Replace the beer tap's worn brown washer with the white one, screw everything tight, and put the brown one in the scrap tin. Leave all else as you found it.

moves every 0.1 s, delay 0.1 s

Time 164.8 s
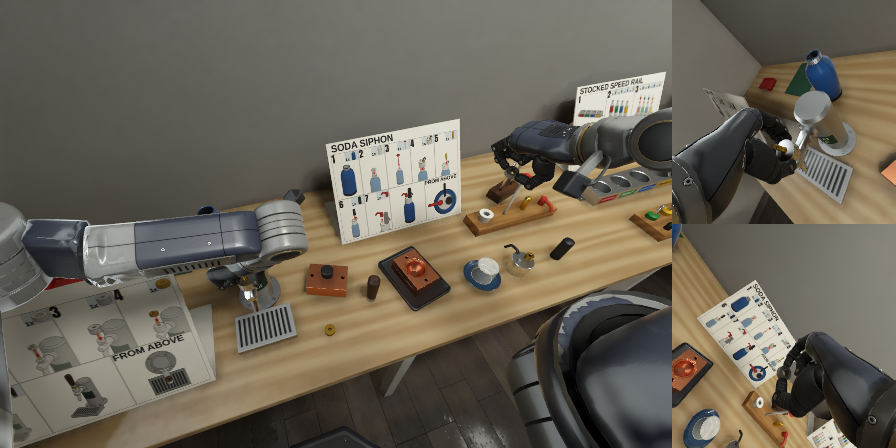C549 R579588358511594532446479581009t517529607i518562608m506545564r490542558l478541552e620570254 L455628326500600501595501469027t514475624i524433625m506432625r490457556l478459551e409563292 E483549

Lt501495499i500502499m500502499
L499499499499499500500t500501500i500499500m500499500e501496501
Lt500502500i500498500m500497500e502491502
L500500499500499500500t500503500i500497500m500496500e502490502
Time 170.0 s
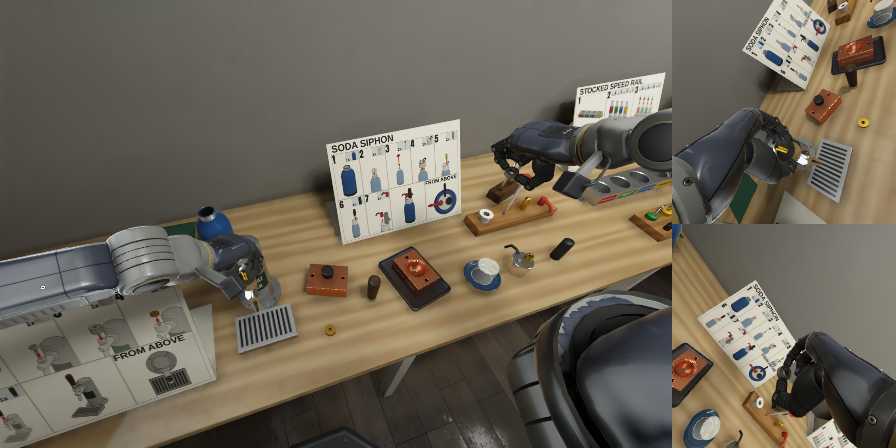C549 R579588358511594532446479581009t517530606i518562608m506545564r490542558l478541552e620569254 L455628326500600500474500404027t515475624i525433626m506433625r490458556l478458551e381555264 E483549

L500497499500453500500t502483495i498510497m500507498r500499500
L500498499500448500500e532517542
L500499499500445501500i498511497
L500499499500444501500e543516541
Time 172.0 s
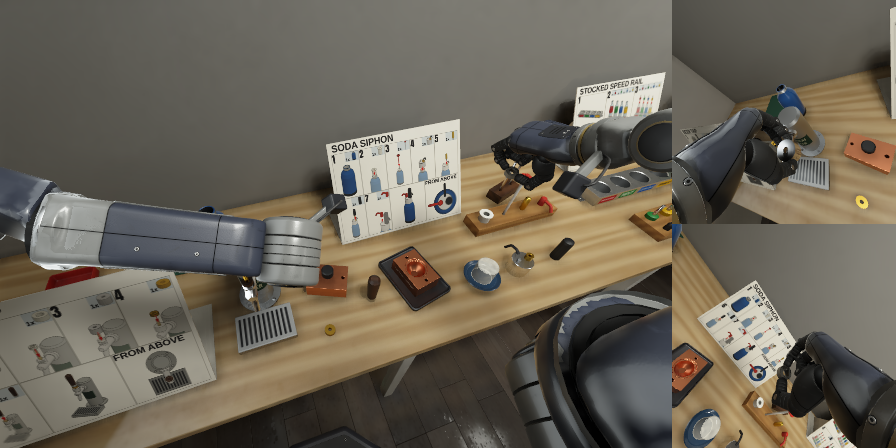C549 R579588358511594532446479581009t517530606i518562608m506545564r490542558l478541552e620569254 L473616324503599515570508429027t516476624i524433626m506433625r490457556l478458551e417542293 E483549

L526518494507517499500e511518509
Rt500501500 L526521495506517499500m500504499e513519509
L525524496504516500500t502487497e516516508
L526526496499516502500t502485497i499509498m500505499e518513507
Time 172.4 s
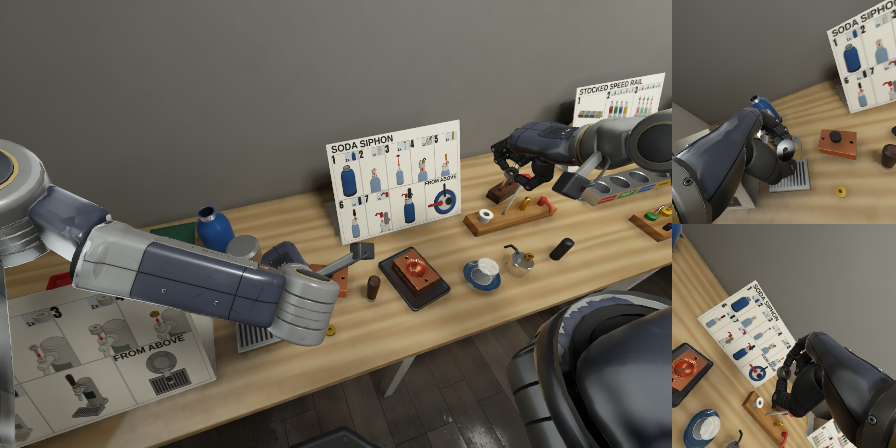C549 R579589358511594532446479581009t517529607i518562608m506545564r490542558l478541552e620569254 L483624323508597521553514416027t515476624i524433626m506433625r490457556l478458551e422548296 E483549

L527529497496517504500t502483496i498510497m500506498e517513507
L527531497495517504500i498511497m500507498e519516506
L526534497494516504500t502483496e518516506
L526536497494517504500e520518504
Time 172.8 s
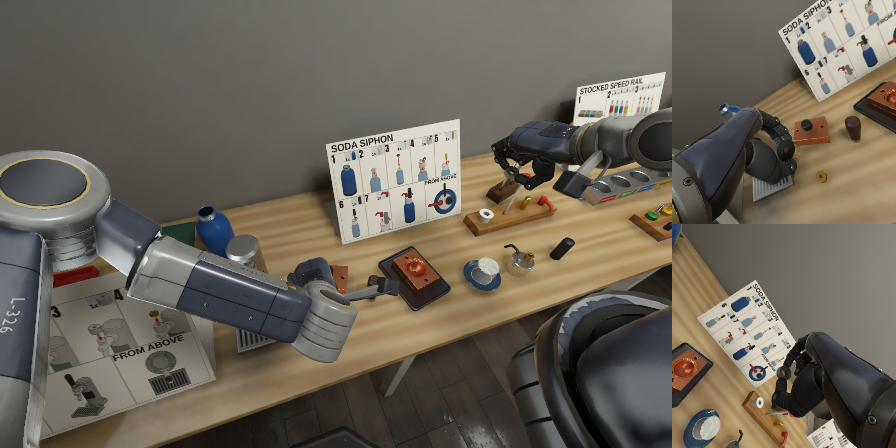C549 R579588358511594532446479581009t518529607i518562608m506545564r490542558l478541552e620569254 L495637322507599514529511405027t515475624i524433626m506433625r490457556l478458551e430554299 E483549

L526537497495517504500e521519504
L527538497495517504500e522520503
L524535498495515503500e521519501
L518532497496513503500e516518500
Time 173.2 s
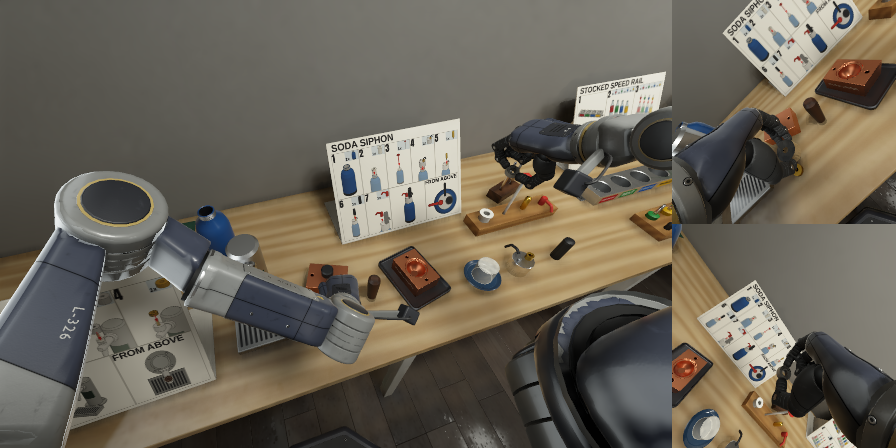C549 R579587358511594532446479581009t518529607i518562608m506545564r490542558l478541552e620568254 L507654321502600504503504400027t515475624i524433626m506433625r490457556l478458551e439561301 E483549

L512525498498510502500e512514499
L506522498499505501500e509514499
L503517498e506511499
Rt500502498 L502516499t502485496i499509497m500505498e506513498
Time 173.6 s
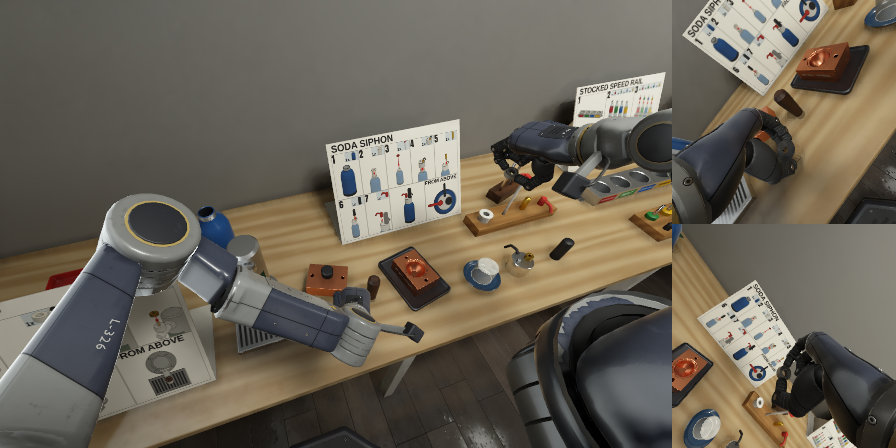C549 R579588357511594532446479581009t518529607i518562608m506545564r490542558l478541552e620569254 L512666320500600500492500400027t515475624i524433626m506433625r490457556l478458551e446570301 E483549

L501516499t501488498i499508498m500504499e506512498
L500516499e503513498
L500516499e498521496
L500516499t502488497e496522495
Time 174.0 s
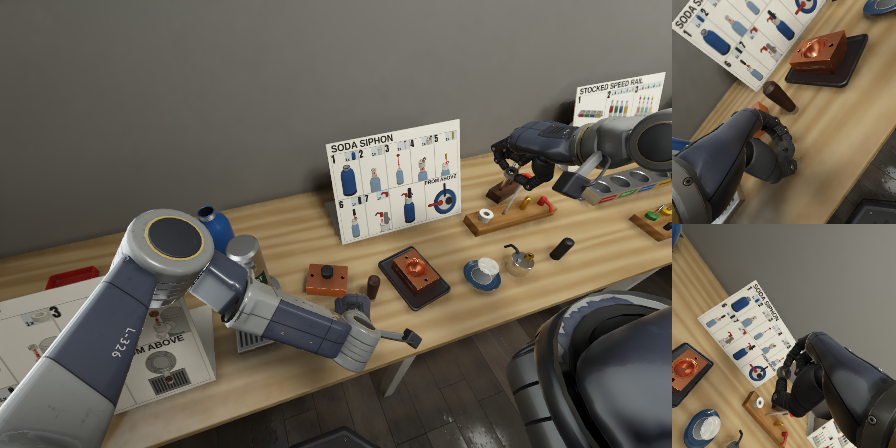C549 R579588358511594532446479581009t518530606i518562608m506545564r490542558l478541552e620569254 L512673320500600500492500400027t515475625i524433626m506433625r490457556l478458551e447574300 E483549

L499512499
L499505499
hold
hold
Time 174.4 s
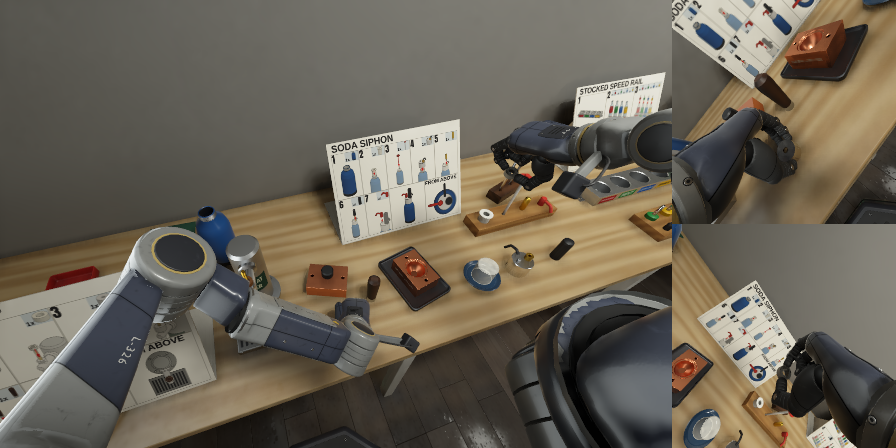C549 R579588358511594532446479581009t518530606i518562608m506545564r490542558l478541552e620569254 L512678320500600500492500400027t515475624i524433626m506433625r490457556l478458551e446581299 E483549

L499500499t501493499i499505499m500502499
L499500499500499500500t500499500i500501500m500501500
Lt500501500i500499500m500499500
Lt500502500i500497500m500497500
Lt500503500i500496500m500496500
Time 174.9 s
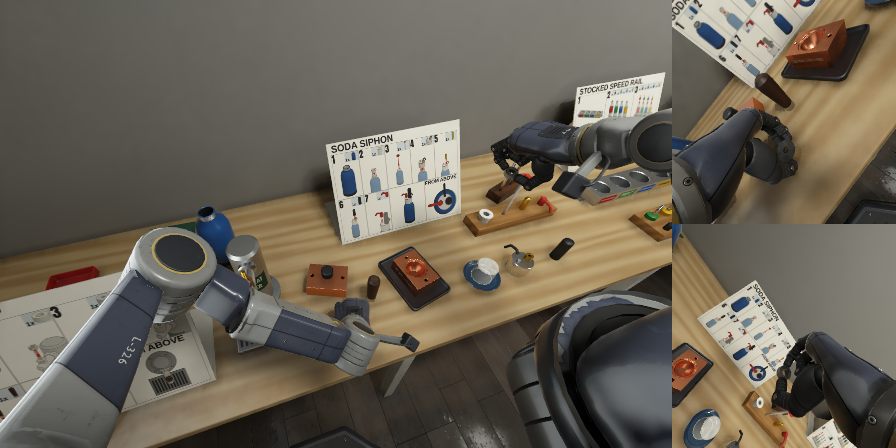C549 R579588358511594532446479581009t518530606i518562608m506545564r490542558l478541552e620569254 L512678321500600500493500400031t515478625i524431626m506431625r490457556l478458551e446581299 E483549

L499498498500499500500t500507500i500491500m500492500r500501502l500501501
L499487498t500508500i500490500m500490500r500503503l500502504
L499475499r500502506l501503504
L497464500500501500500r500501505l501501505e490477505
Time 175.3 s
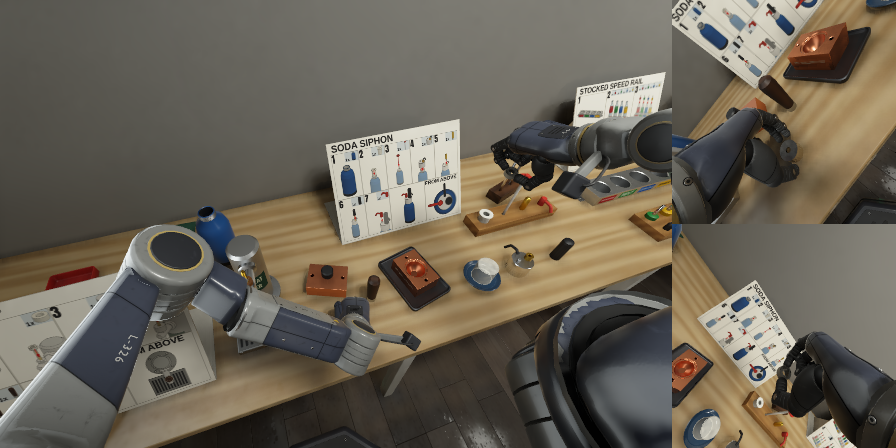C549 R579588358511594532446479581009t518530606i518562608m506545564r490542558l478541552e620569254 L512674320500600500494500400047t515484625i524422626m506422625r490459559l478460553e446580299 E483549

L493461500i499499500
L495474499500501500500r500500502l500500503e481496500
Lr500500502e480527493
Lr500500502l500500502e480541488
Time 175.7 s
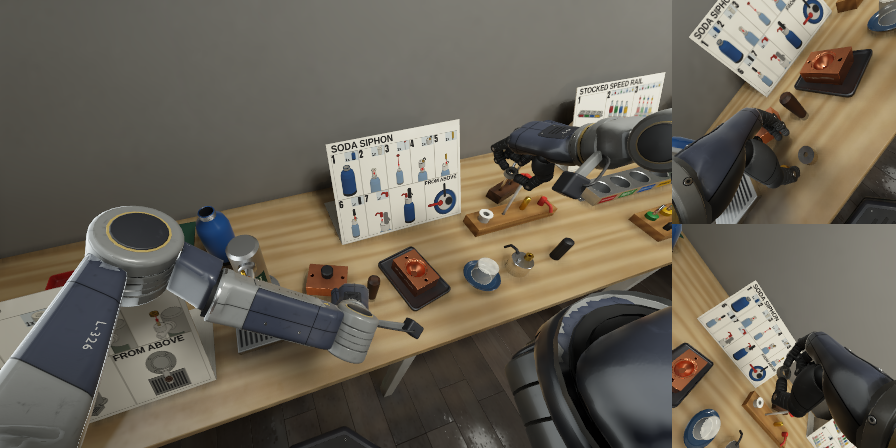C549 R579588358511594532446479581009t518530606i518562608m506545564r490542558l478541552e620569254 L511661320500600500492500400051t515486625i524420626m506420625r490460564l478461558e437577299 E483549

L499500500r500500502e483541485
Le487540483
Le490540480
Le493540477
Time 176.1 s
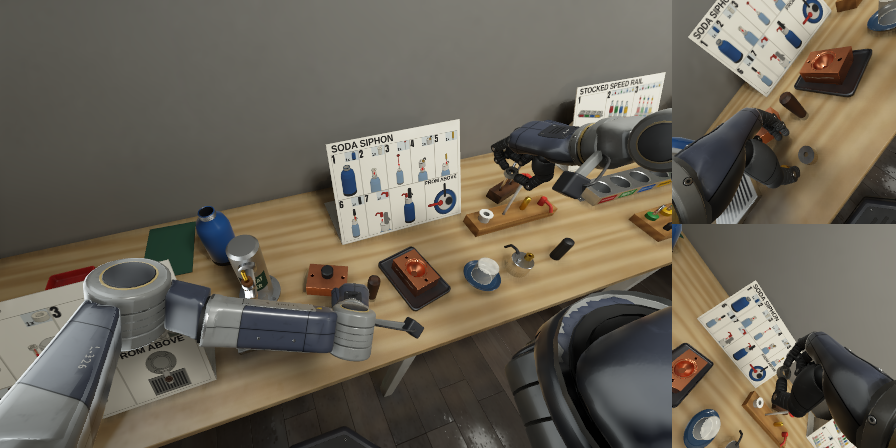C549 R579588358511594532446479581009t518530606i518562608m506545564r490542558l478541552e620569254 L511661321500600500492500400051t515486625i523420626m506420625r490460566l478461559e431595292 E483549

Le496538475
Le499536474
Rt499501499 Le503535472
Le506533471
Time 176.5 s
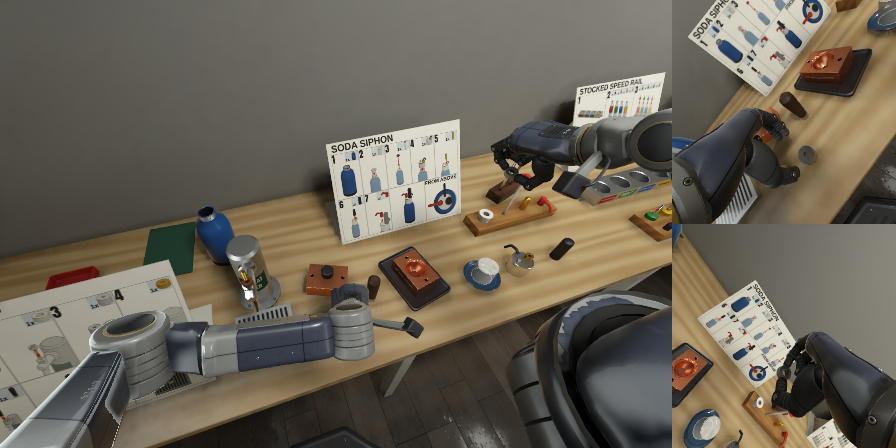C549 R579588358511594532446479581009t518530606i518562608m506545564r490542558l478541552e620569254 L511662321500600500492500400051t515486625i523420626m506420625r490460566l478461559e430607283 E483549

Le508530471
Le511527471
L495492499500502500500t500495500i500505500m500505500e506520474
L484474500500509500500
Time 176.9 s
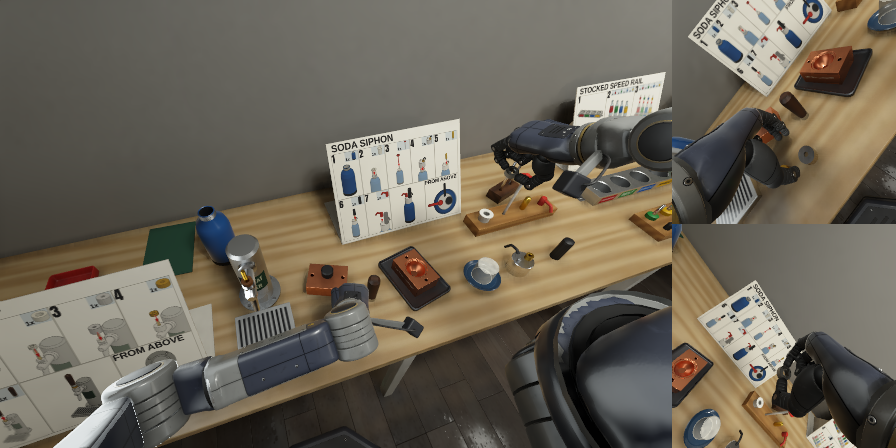C549 R579588358511594532446479581009t517529606i518562608m506545564r490542558l478541552e620569254 L510660321500600499491499400049t515485625i523421626m506421625r490460566l478461559e434622268 E483549

L475459502501514499500t500495500i500506500m500505500
L469454502501515499500t500499500i500502500m500501500
L467455501500516500500t500495499i500504499m500503499e471488504
L467456502500517501500t500499500i500502500m500501500e470484507
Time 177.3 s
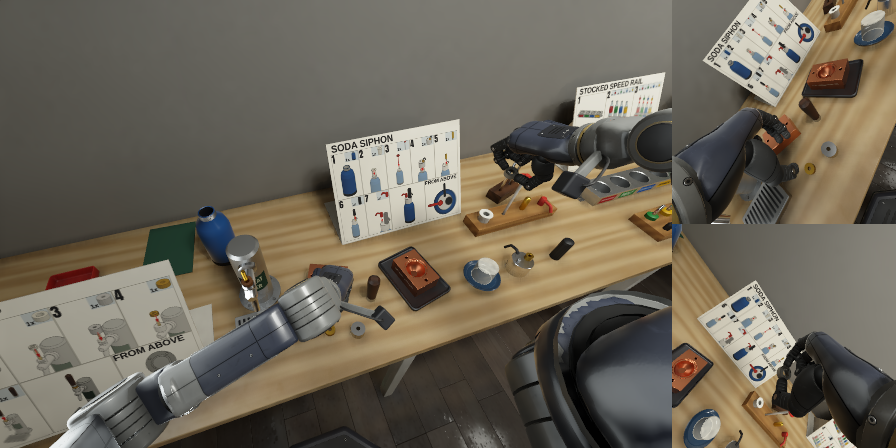C549 R579588358511594532446479581009t517529606i518562608m506545564r490542558l478541552e620569254 L498642322500600500469501405039t515481624i523427626m506426625r490460566l478461559e422620267 E483549

L466458502500517501500t500496499i500504499m500503499
L464460502499518500500t499500500i500501500m500500501
L463463502499518500500t500499500i500499500
L462467503500518500500t500501500
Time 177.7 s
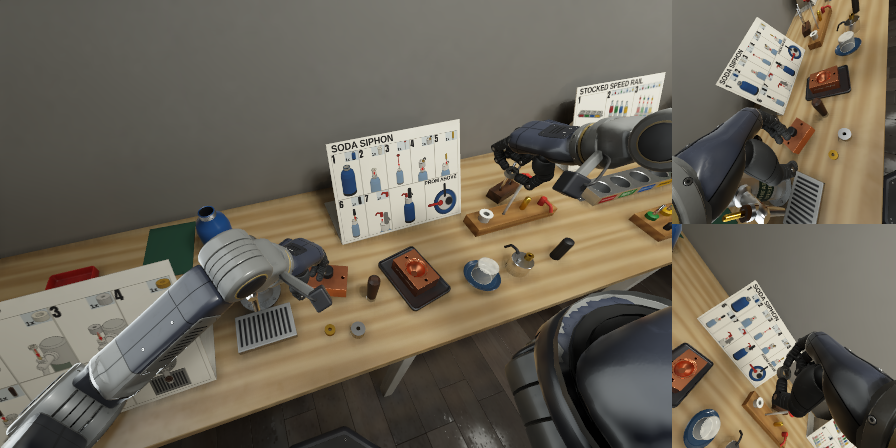C549 R579588358511594532446479581009t517529606i518562608m506545564r490542558l478541552e620569254 L482624323500600500445500416035t515478624i523429625m506427626r490460566l478461559e410613267 E483549

L461472503500519500500m500501500
L461477503499519500500
L462481502499519500500
L464484502500519500500
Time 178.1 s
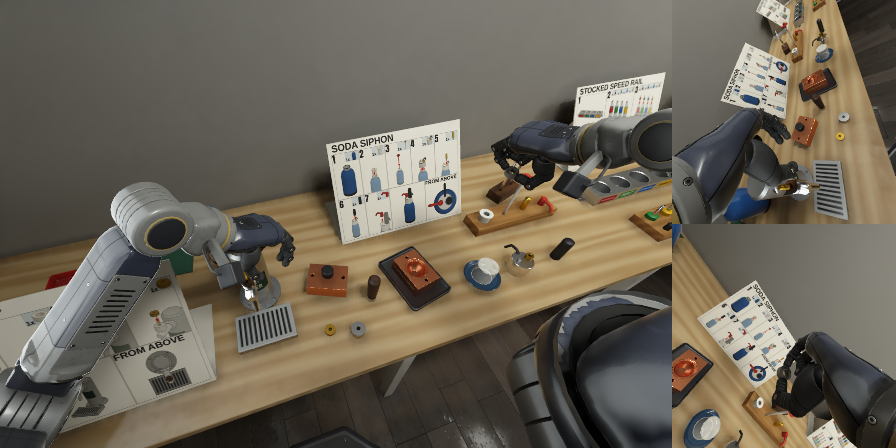C549 R579588358511594532446479581009t517529606i518562608m506545564r490542558l478541552e620569254 L466614325500600500424500435036t515479624i523428625m506428626r490460566l478461559e400607265 E483549

L468491502500517500500e485489495
L476504501500511500500
L486515500500506500500
L494521499
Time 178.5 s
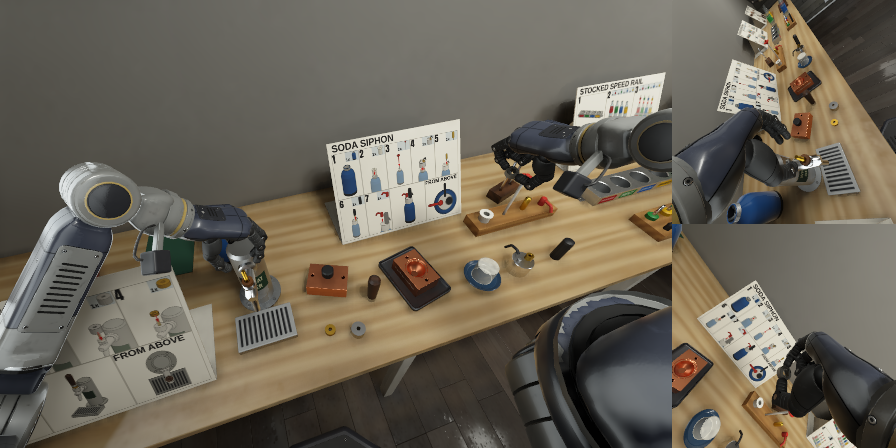C549 R579588358511594532446479581009t517529606i518562608m506545564r490542558l478541552e620569254 L455615326500600500413500450036t515479624i523428625m506428626r490460566l478461559e397606262 E483549

L498524499
L500525499
L500524499
L499521499
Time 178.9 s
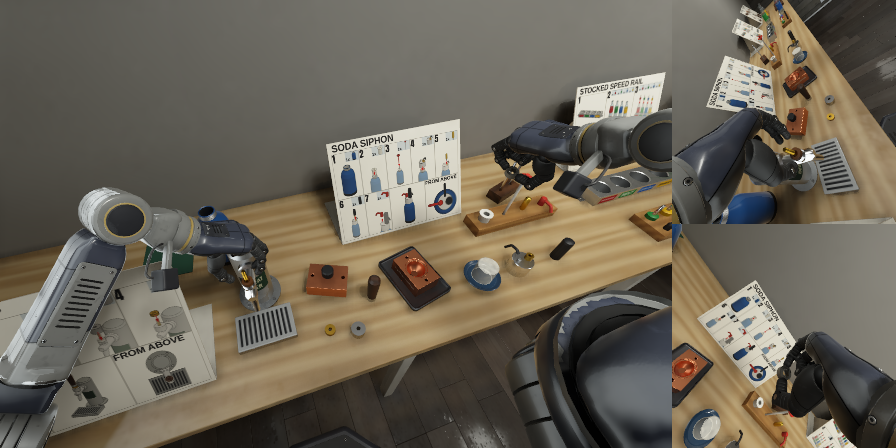C549 R579588358511594532446479581009t517529606i518562608m506545564r490542558l478541552e620569254 L455625326500600500413500450036t515479624i523428625m506428626r490460566l478461559e399611257 E483549

L499517499t500494501i500507500m500507500
Lt500489501i500512500m500513500
L499502498500499500500t500489500i500512500
Lt500494500i500506500
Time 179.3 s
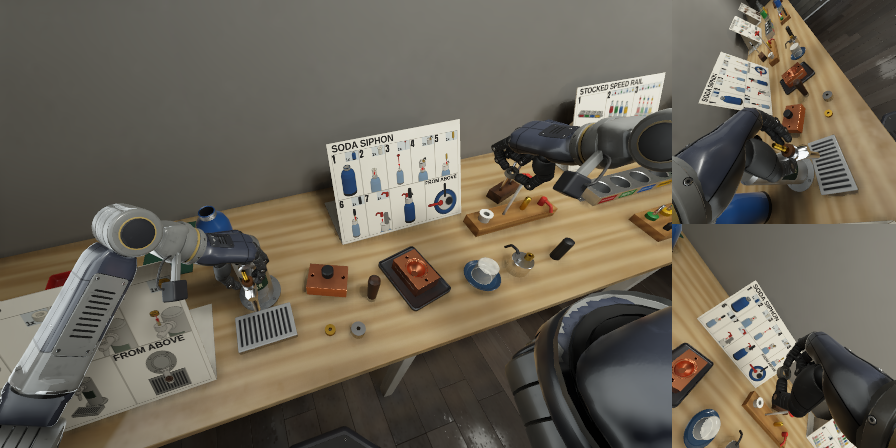C549 R579588358511594532446479581009t517529606i518562608m506545564r490542558l478541552e620569254 L455630326500600500414500450017t515470625i524438626m506438626r490460566l478461559e400614255 E483549

Lt500499499i500501499m500502499
Lt501494498i499503499m500503498
Lt501490497i499505498m500505497r500500497l501500498
Lt501488496i499506498m499506497
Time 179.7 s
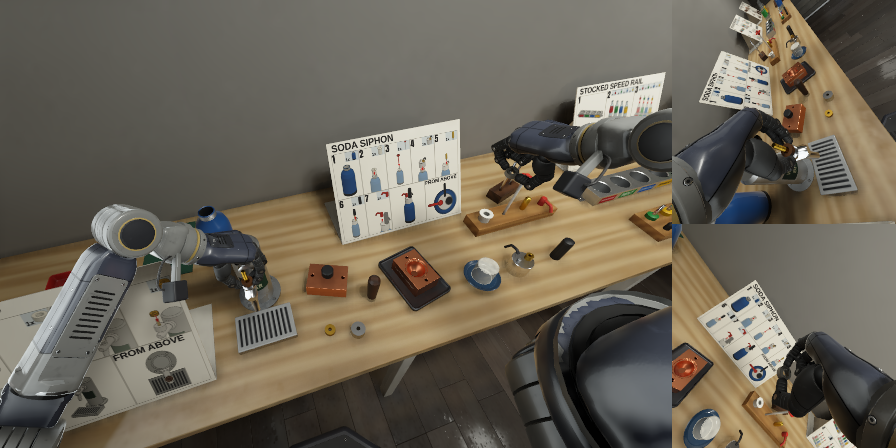C549 R579588358511594532446479581009t517529606i518562608m506545564r490542558l478541552e620569254 L455630326500600500414500449015t515469624i524438626m507439625r490460565l478461559e400614255 E483549

Lt501489497r500500497l501499497
R495499497500499500500 L500496499r500500497
R485500495499496500500e499509509 L500486499m500506498l501500498
R473501493497492500500e498519518 L499477499r500500497l500500498
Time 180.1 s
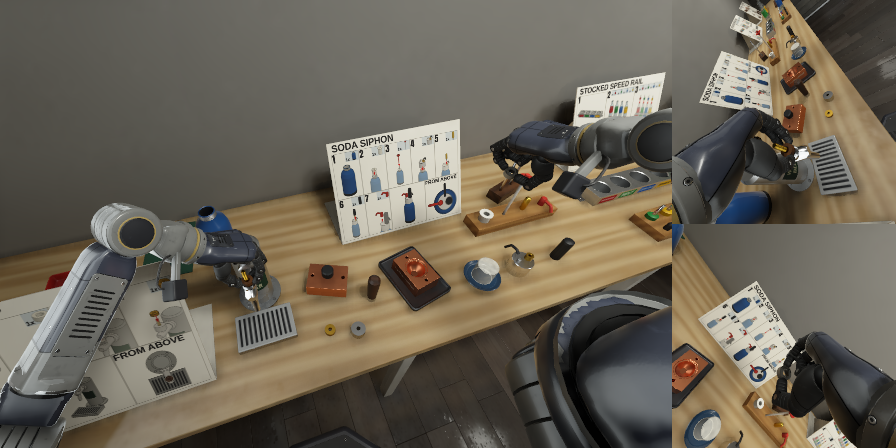C549 R576588357510594532444479580009t517529606i518562608m506545564r490542558l478541552e620571256 L455628326500600500414500449014t515469624i524439625m506440625r490460561l479460556e400613256 E483549

R462503490496487500500e496520525 L499473499
R454504488495485500500e497510527 L500473499m500505498r500499497l500500498
R449504486495484500500e498500527 L499472498
R449504486495483500500e496494531 L495472497501499500500r500499498l500499498
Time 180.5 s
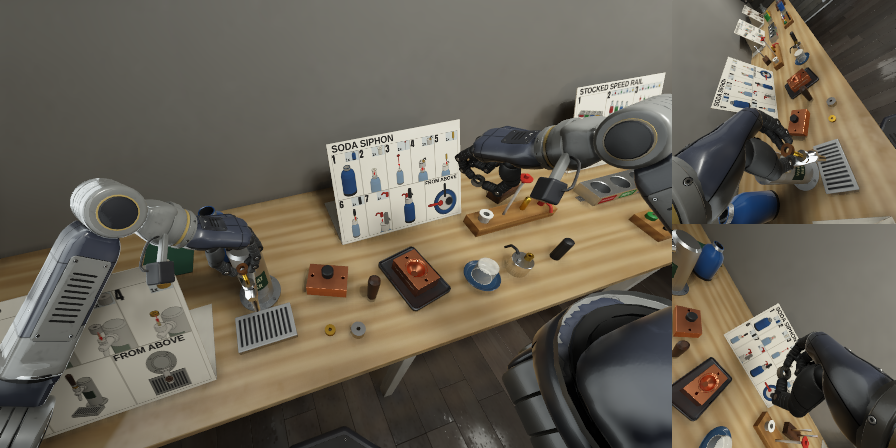C549 R557590352504596527428484568009t517529606i518562608m506545564r490542558l478541552e619576266 L455616326500600500414500449014t515469624i524439625m506440625r490459558l479460553e397607261 E483549

R450504486494482500500e496494532 L488473496502496500500
R452504487494482500500e494495534 L478475495504492500500
R453505488495483500500e490496537 L467478493506488500500r500499499l500499499
R453505488495483500500e488497537 L458480490507485501500e484500475
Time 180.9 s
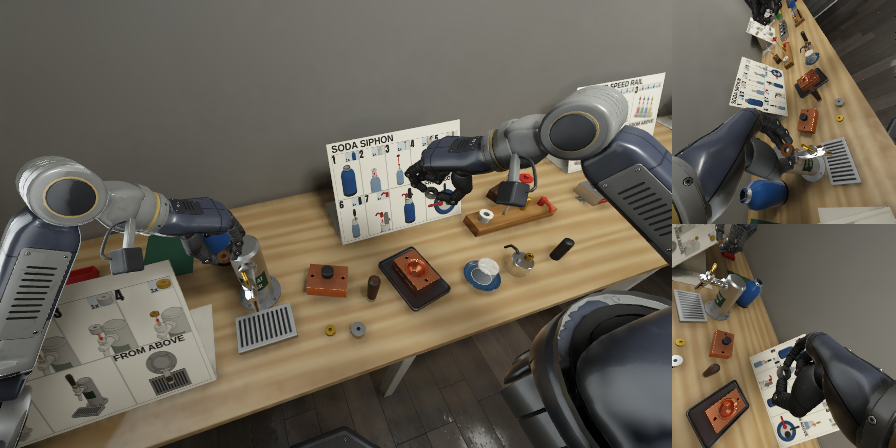C549 R539593347499598520414489550009t517529606i518562608m506545564r490542558l478541552e617574277 L448606325500600505418503442014t515469624i524439625m506440625r490458557l478459552e394604260 E483549

R454505488495484500500e485496538 L454481489508484501500e486501472
R454506488496486500500e483496538 L453481490508485501500e489502473
R451508487497487500500e479496538 L453483490507486500500e492503474
R450509487498488499500e475495540 L453485490507486500500e494503475
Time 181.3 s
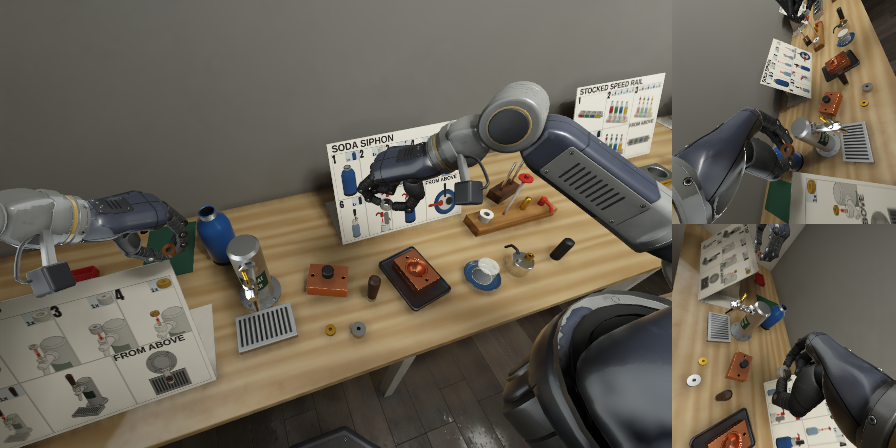C549 R515596342496599512404493527009t517529606i518562608m506545564r490542558l478541552e609571298 L426597321496598517436511424014t515469624i524439625m506440625r490458556l478458551e388605246 E483549

R449509487498489499500e470495540 L454487491506486501500e495503477
R449510487498488499500e466497539 L456489491505486501500e496502480
R450512487498487499500e462499537 L459491491505485501500e498502482
R451513487498486499500e459501534 L461493492504484501500e499503484
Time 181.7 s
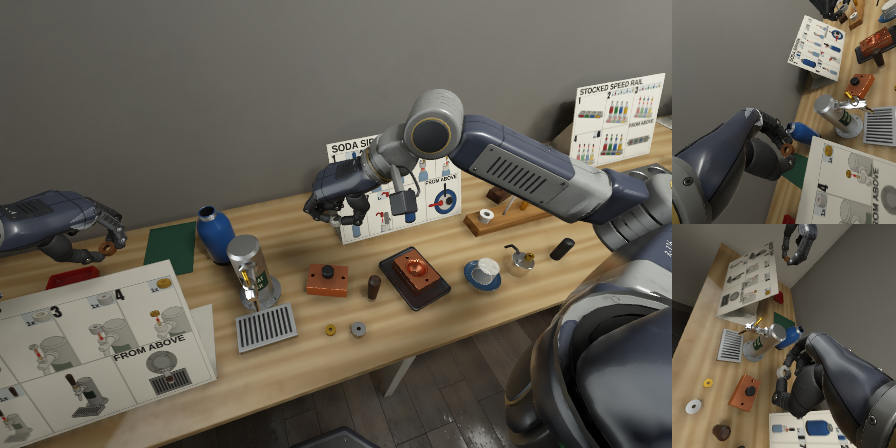C549 R496600337496600508401495511009t517529606i518562608m506545564r490542558l478541552e598569311 L408592318492597524451517414014t515469624i524439625m506440625r490458556l478458551e387605239 E483549

R451514487498485498500e455503531 L460493492504483501500e499502486
R451515487498485498500e452504528 L459494492504483501500e500502486
R451515487498485499500e450505523 L458494492504483501500e500501488
R453514487498486499500e450506518 L462494492503484501500e500500490
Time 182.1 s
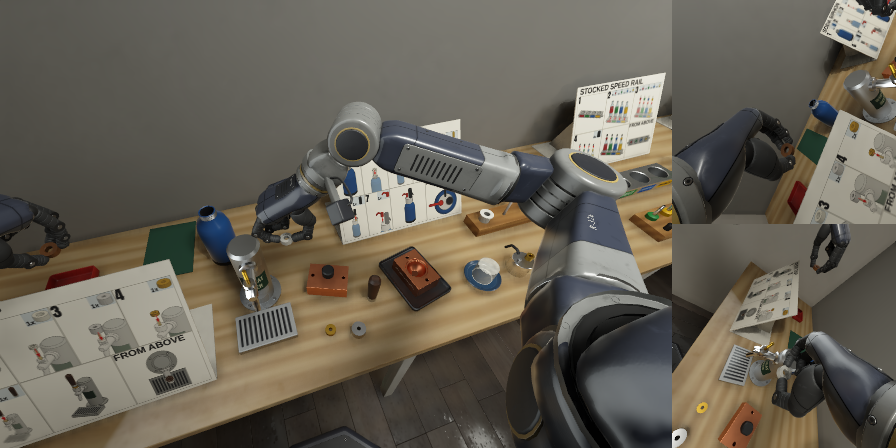C549 R474607331499600503401499489009t517529606i518562608m506545564r490542558l478541552e579570325 L390590315484595527474522406014t515469624i524439625m506440625r490458556l478458551e387607232 E483549

R457515488498487499500e453507513 L471496493503488501500e500500493
R466516490498489499500e461508508 L481497496502493501500
R480517494499493500500e475509503 L492498498
R491517497500497501500 L500498499500499501500
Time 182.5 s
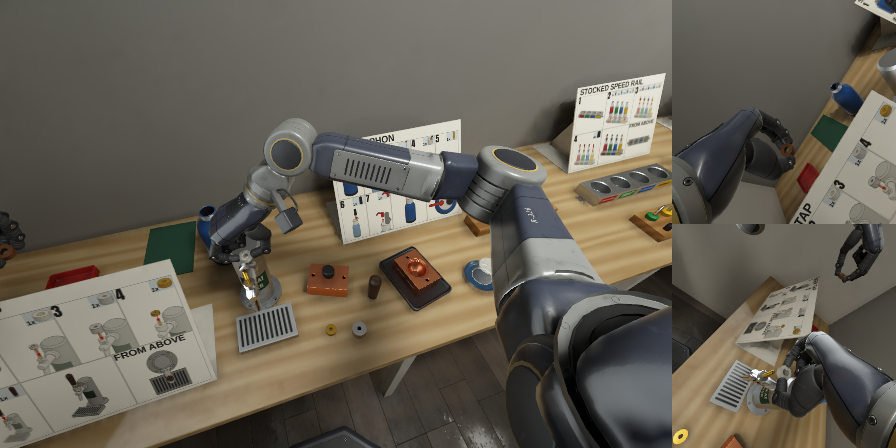C549 R457614327501600500404501471009t517529606i518562608m506545564r490542558l478541552e559572331 L378588313480594527489525404014t515469624i524439625m506440625r490458556l478458551e387607228 E483549

R498517498
R501513499
R501507500
hold
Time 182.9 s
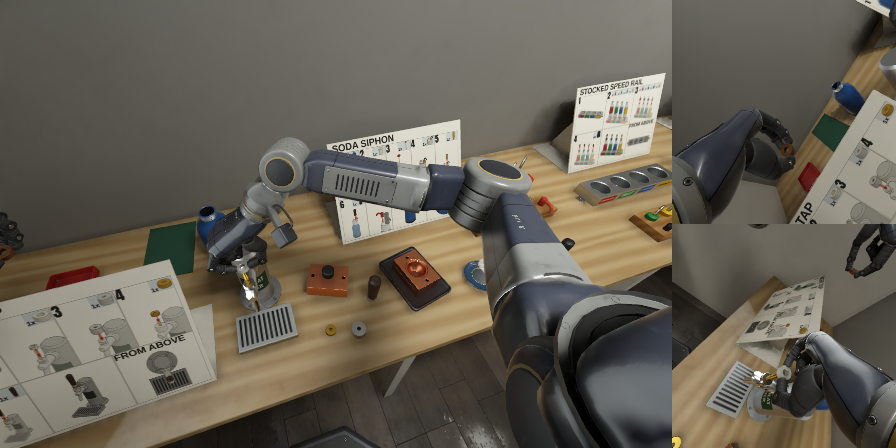C549 R455621327500600500405500469009t517529606i518562608m506545564r490542558l478541552e556577330 L378588313479594527489525404014t515469624i524439625m506440625r490458556l478458551e387607228 E483549

hold
hold
Lt500490497i499506498r499499499
hold
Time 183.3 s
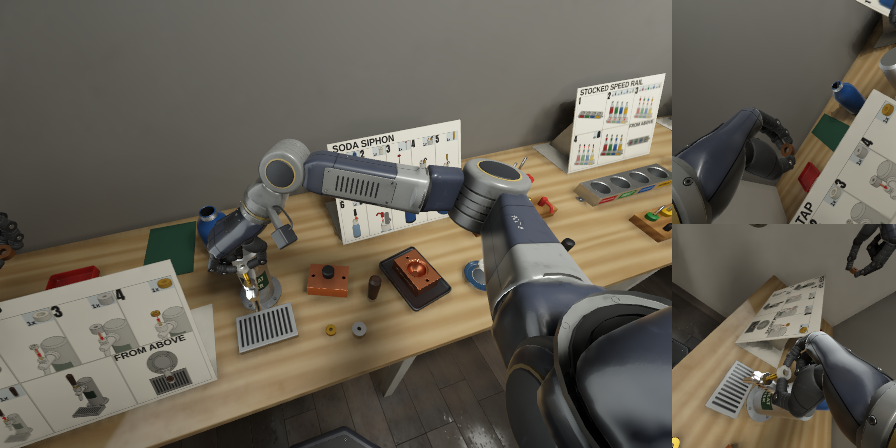C549 R455621327500600500405500470009t517529606i518562608m506545564r490542558l478541552e556577330 L378588313479594527489525404014t515469624i524439625m506440625r490458556l478458551e387607228 E483549

R503499499 L503499499
R504499499 L504499499
hold
hold
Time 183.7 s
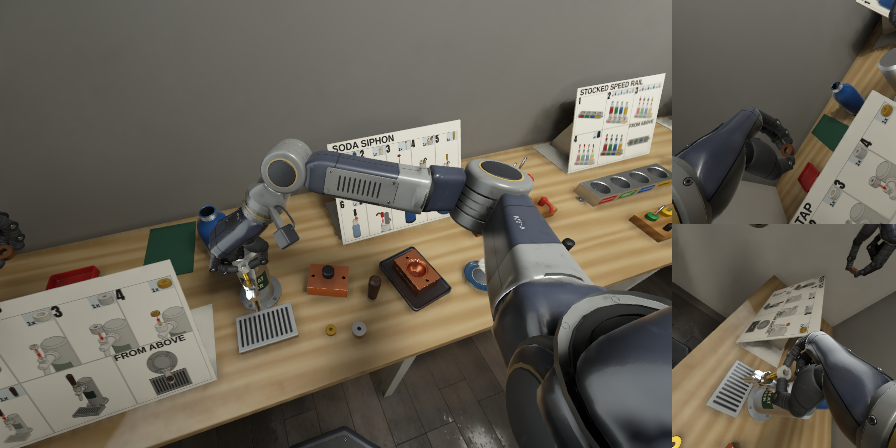C549 R456621327500600500405500470009t517529606i518562608m506545564r490542558l478541552e557577330 L379588313479594527489525404014t514469624i524439625m506440625r490457556l478458551e387607228 E483549

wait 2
R499500499
R498500499
R499502499500499500500
R501504500
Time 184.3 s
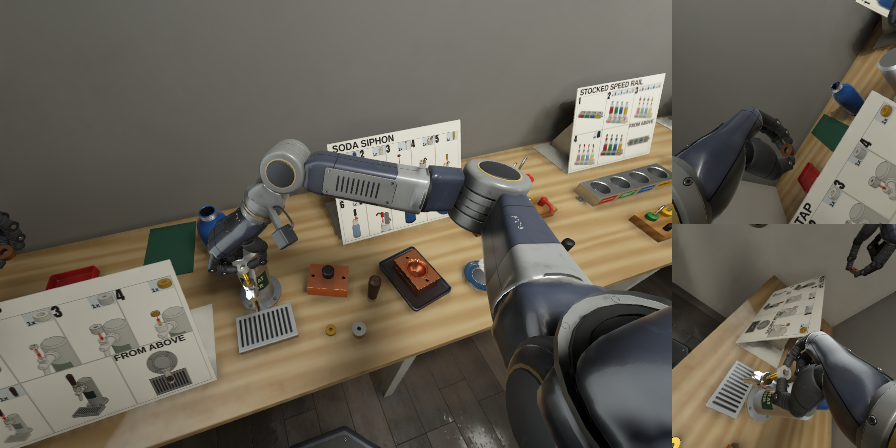C549 R455621326500600500405500469009t517529606i518562608m506545564r490542558l478541552e556578330 L379588313479594527489525404014t514469624i524439625m506440625r490457556l478458551e387607228 E483549

R502505499
R502505499
R501505499
R501505500
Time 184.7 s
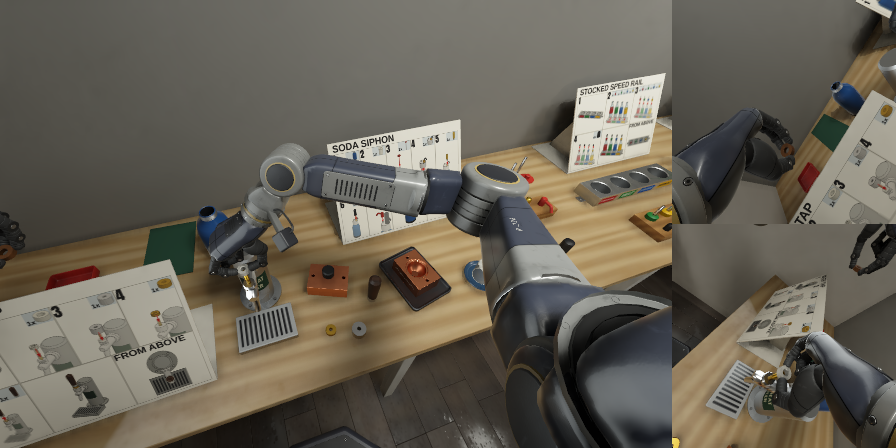C549 R455623326500600500405500469009t517529606i518562608m506545564r490542558l478541552e556579330 L379588313479594527489525404014t514469624i524439625m506440625r490457556l478458551e387607228 E483549

R501505499
R501505499
R502505499
R502505499
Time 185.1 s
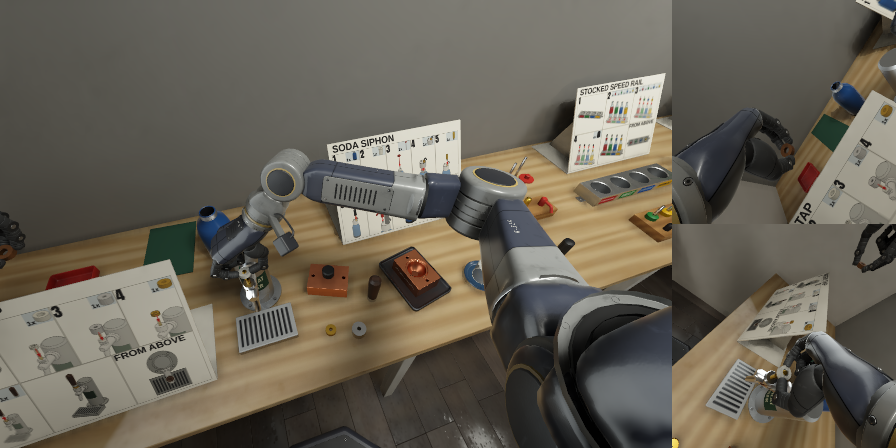C549 R455626326500600500405500469009t517529606i518562608m506545564r490542558l478541552e556581330 L379588313479594527489525404014t514469624i524439625m506440625r490457556l478458551e387607228 E483549

R501505499
R501505500e498498501
R501505499e498498501
R501505499e500503499
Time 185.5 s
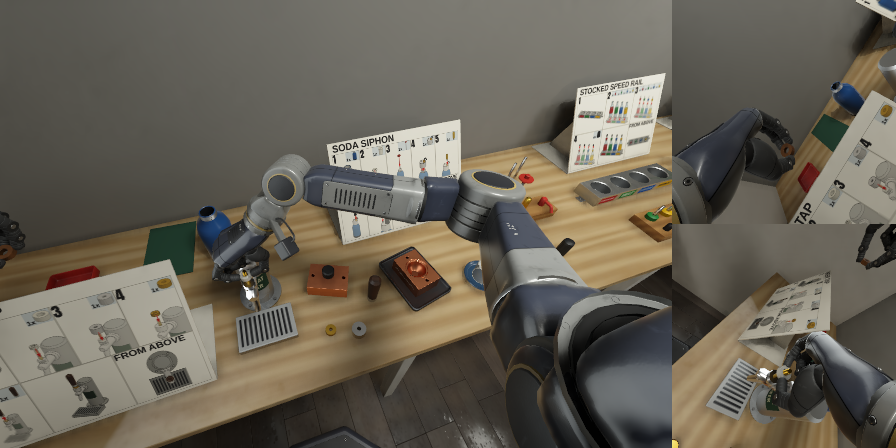C549 R455628326500600500405500469009t517529606i518562608m506545564r490542558l478541552e556581330 L379588313479594527489525404014t514469624i524439625m506440625r490457556l478458551e387607228 E483549

R502505499
R502505500
R501505500
R501505499
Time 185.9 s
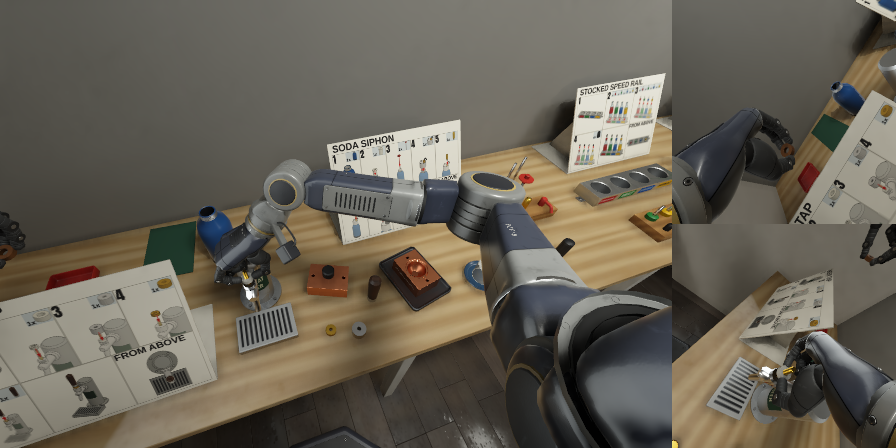C549 R455631327500600500405500469009t517529606i518562608m506545564r490542558l478541552e556582329 L379588313479594527489525404014t514469624i524439625m506440625r490457556l478458551e387607228 E483549

R501505499
R501505499 L501499500
R501505499
R502505499
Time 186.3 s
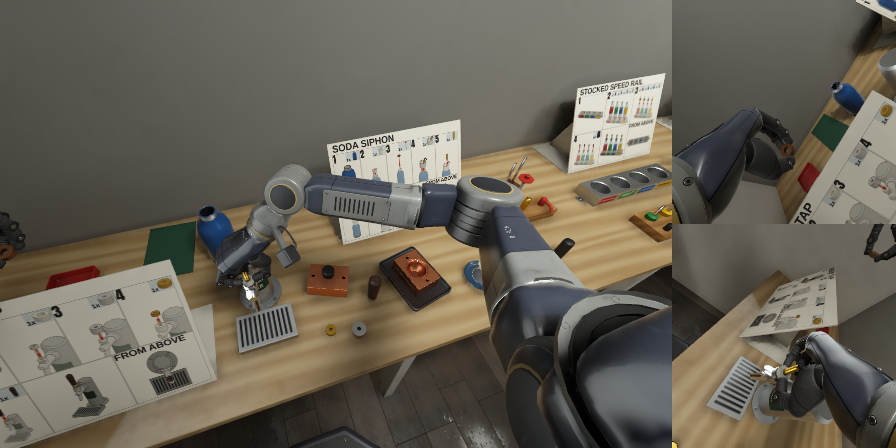C549 R455633327500600500405500469009t517529606i518562608m506545564r490542558l478541552e556584329 L379588313479594527489525404014t514469624i524439625m506440625r490457556l478458551e387607228 E483549

R502503499
hold
R501499499
hold
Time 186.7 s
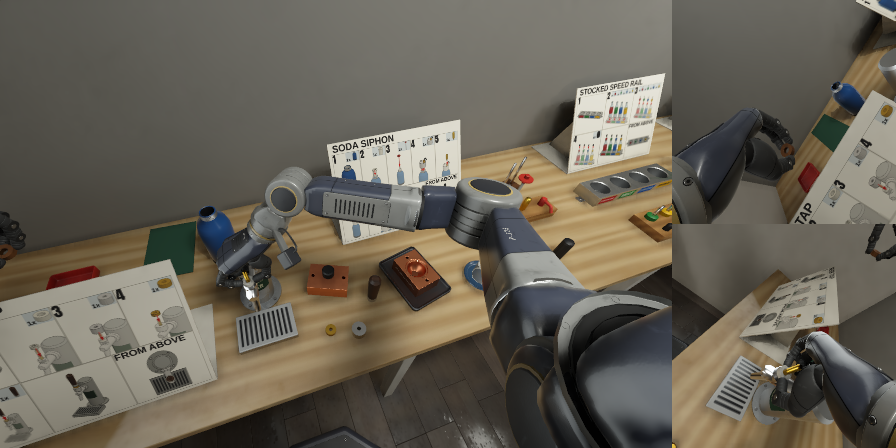C549 R455634327499600500405500469009t517529606i518562607m506545564r490542558l478541552e556584329 L379588313479594527489525404014t514469624i524439625m506440625r490457556l478458551e387607228 E483549

Lt502489497
hold
hold
hold
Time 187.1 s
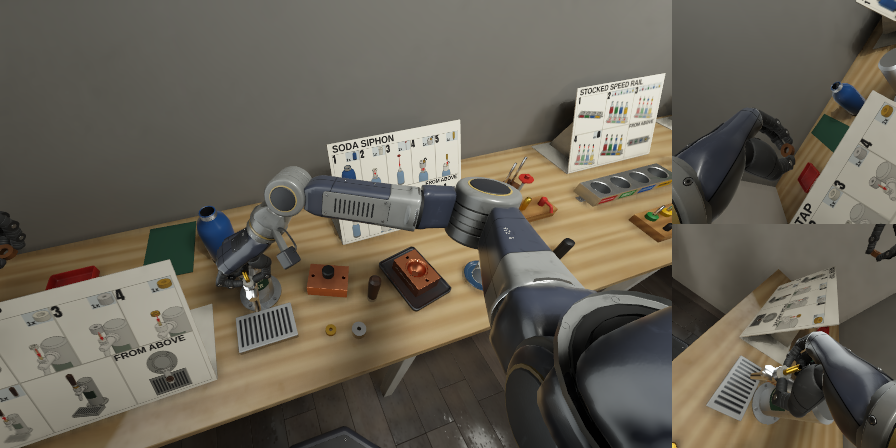C549 R455634327500600500405500469009t517529606i518562607m506545564r490542558l478541552e556584329 L379588313479594527489525404014t515469624i524439625m506440625r490457556l478458551e387607228 E483549

R502500499t500501500i500498499
R502500499500501500500t500501500i500499500
Rt500498500i500501500
Rt500497500i500503500
